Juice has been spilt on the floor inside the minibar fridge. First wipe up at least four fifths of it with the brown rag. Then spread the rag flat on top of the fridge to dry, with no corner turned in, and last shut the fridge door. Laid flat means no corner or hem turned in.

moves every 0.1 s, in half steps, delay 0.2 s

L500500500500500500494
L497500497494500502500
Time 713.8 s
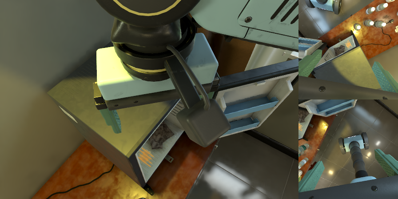C556 R606583313500600501599499517110e673559312 L494569287500600501401500483110e564538278

L492502494485500506489
L485502491475502509500
L482502488468502511494
L482502486464500512500
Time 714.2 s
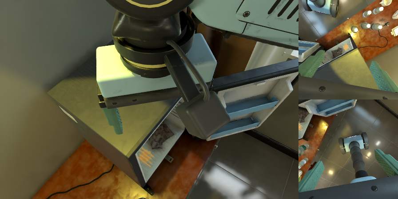C556 R606583313500600501599499516110e673559312 L493569286497600494401496484099e564539279

L482500486462500512494
L484498486461502510500
L486498485461500510495
L486498487461500510500e495530520
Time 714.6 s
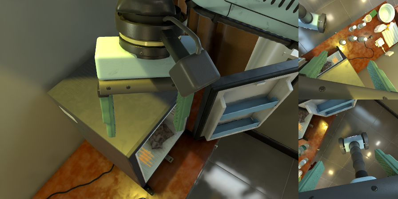C556 R606583313500600501599499516110e673559312 L489570283489594467402484487087e563545284

L489496489463500508494e495530520
L489494489463500508500e491534521
L491494490460498506500e491536521
L492494492460498506500e491540521
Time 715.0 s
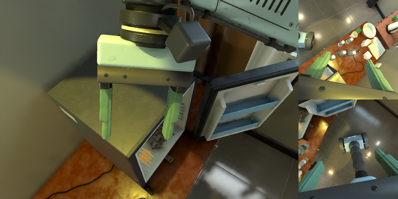C556 R606583313500600501599499517110e673559312 L487569280483580443403475493076e561552289

L494492493460498506500
L496492493460496506500
L496492493462496504500
L497492495461494502500
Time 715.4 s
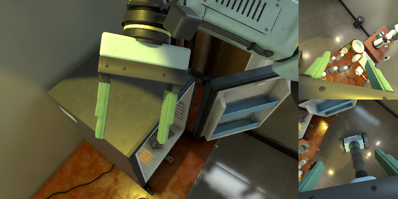C556 R606583313500600501599499516110e673559312 L485567278481559422405469500076e559561293

L499492496461494502500
L501492498461494502500
L504492499462492504500e493540512
L504492499461490502500
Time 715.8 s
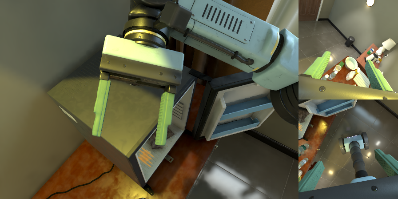C556 R606583313500600501599499516110e673559312 L484566277484534408405468505076e557570297

L504492499461490502500
L506492500463488501500
L509492502463486501500
L509492504463484500500
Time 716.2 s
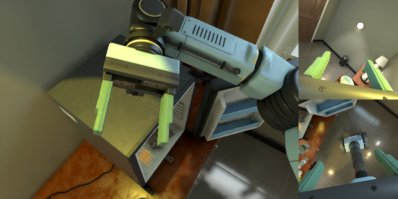C556 R606583313500600501599499516110e673559312 L485564277490507401405469508076e555580299

L509494504463484500500
L511494503465482501500e488536501
Re500500500 L512494505466480503500
L514496507468478502500
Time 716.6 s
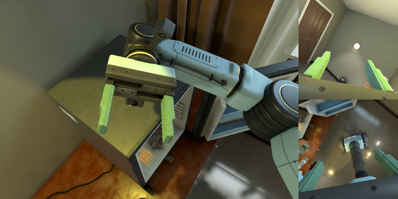C556 R606583313500600501599499516110e673559312 L487563277501479402405470505076e552590300

L514498507468478502500
L514494507468478502500
L515498509468476502500e482536494
L515498509470474506500e479542489
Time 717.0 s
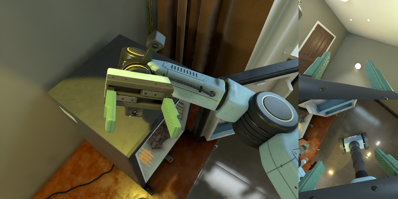C556 R606583313500600501599499516110e673559312 L490561278517457411405469497076e549598300

L515498509470474506500e471558485
L515500510471474508500e467570478
L513502511473472507500e464568472
L514502513475472509500e463558470
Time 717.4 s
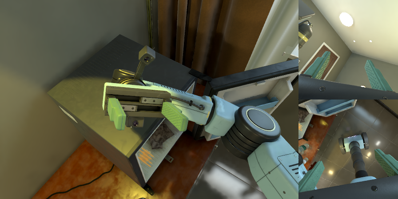C556 R606583313500600501599499516110e673559312 L493561280532441426407465488076e544609297

L516502512474472511500e462556467
L516504512474472513500e458556459
L514506513476470512500e458552457
L512506513479470514500e457544455
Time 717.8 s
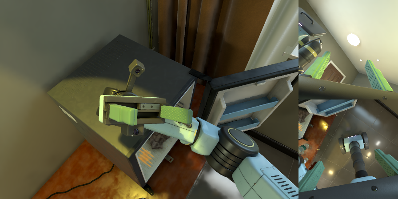C556 R606583313500600501599500516110e673559312 L497561283551431449414454477076e537622291

L512506515477470514500e457540454
L512506515477472516500e458534451
L512508513480472518500e458530449
L510508514480472520500e455524448
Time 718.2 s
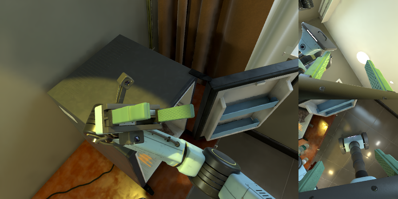C556 R606583313500600501599499516110e673559312 L499562286567430474426441468076e528632281

L510510514480472520500e456522443
L510510514481472522500e460514449
L510510514483472523500e461510446
L508510514483472523500e461506446
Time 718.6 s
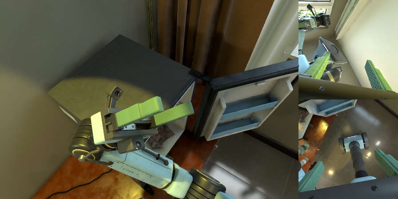C556 R606583313500600501599499516110e673559312 L502564289579439499443426464076e519637270

L508512514483474523500e465500455
L508512514484476525500e465496453
L506512515484476527500e460492444
L506512513484476527500
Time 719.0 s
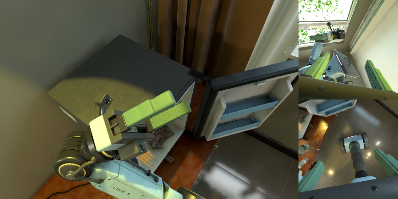C556 R606583313500600501599499516110e673559312 L504566292586455522464414465076e511638260

L506514513485476529500
L506514513487476528500
L506514513487478530500
L506514513485480531500e468476449
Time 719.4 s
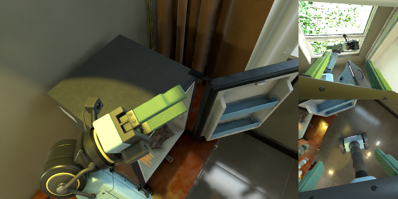C556 R606583313500600501599499516110e673559312 L505569295588477542489405471076e503636250

L505514511485480531500e467472447
L505514511486480533500
L507514511488482532500
L507514513488482532500
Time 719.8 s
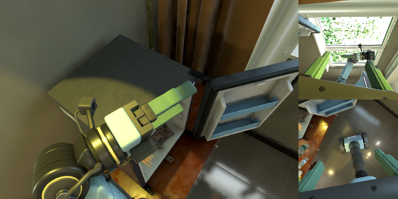C556 R606583313500600501599499516110e673559312 L506572297583501556514403481076e497631240

L505516511488484532500
L504516509488484534500
L506518509488484534500
L507518511488486534500
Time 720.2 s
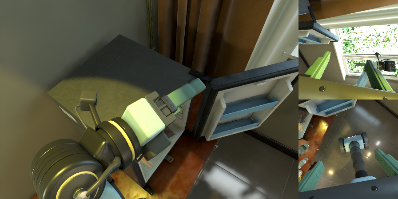C556 R606583313500600501599499516110e673559312 L508575300572526565539408493076e493625235

L507518511486488535500
L504518509487488537500
L503520505489488536500
L505522505490488534500
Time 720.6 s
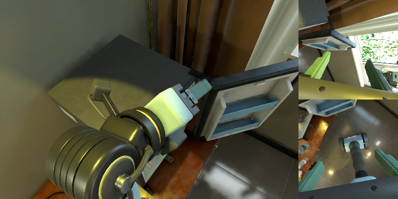C556 R606583313500600501599499516110e673559312 L509579302555549568562422507076e490618230

L508524506488488534500e492464486
L508522506490490532500
L507518504493492527500
L505514503494496518500
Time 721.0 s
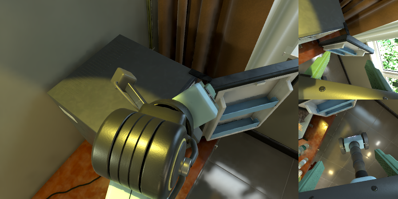C556 R606583313500600501599499516110e673559312 L511584304534567566579441519076e488610225

hold
hold
hold
hold
